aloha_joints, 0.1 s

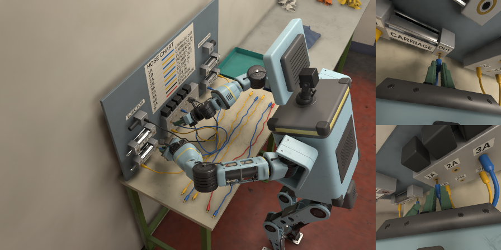R joints 113 -7 -107 64 46 -51 -75, 669 134 147, 76 25 -60, 0 -92 -38, 12. L joints 118 48 -122 94 35 -30 -86, 666 281 85, 76 -15 -63, 0 -97 24, 12. Torso joints 452. Base. Camera -133 1167 1489, 40 -56 -72, -85 -53 -6
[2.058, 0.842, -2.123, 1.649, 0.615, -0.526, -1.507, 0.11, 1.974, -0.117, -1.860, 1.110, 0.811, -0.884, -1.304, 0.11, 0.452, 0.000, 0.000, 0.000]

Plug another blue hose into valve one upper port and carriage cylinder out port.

[2.060, 0.810, -2.132, 1.591, 0.652, -0.496, -1.530, 0.00, 1.963, -0.136, -1.856, 1.040, 0.833, -0.852, -1.349, 0.00, 0.452, 0.000, 0.000, 0.000]
